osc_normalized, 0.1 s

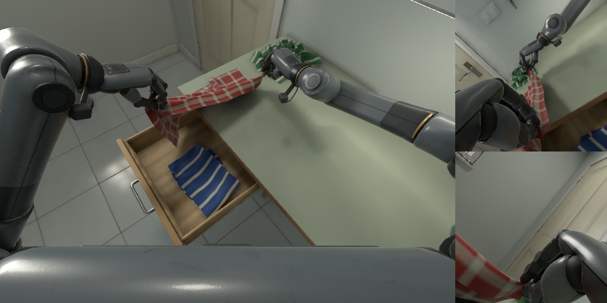R 705 -134 902, 55 28 -79, 70 37 61, 0, tips 15 41 122, 24 54 126, 6 53 124, -13 48 121. L 449 173 1002, 9 -11 -99, -67 73 -14, 0, tips 15 -50 121, 25 -62 125, 6 -65 123, -14 -60 121. Base. Head 0 60. Camera 116 -1 1372, 50 0 -87, 0 -100 0

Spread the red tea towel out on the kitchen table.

[-0.028, -0.019, 0.030, 0.006, -0.029, -0.054, 1.00, 0.000, 0.000, 0.000, 0.000, 0.000, 0.000, 0.000, 0.000, 0.000, 0.000, 0.000, 0.000, 0.007, 0.020, 0.016, -0.005, -0.008, 0.005, 1.00, 0.000, 0.000, 0.000, 0.000, 0.000, 0.000, 0.000, 0.000, 0.000, 0.000, 0.000, 0.000, 0.000, 0.000, 0.000, 0.000, 0.000]
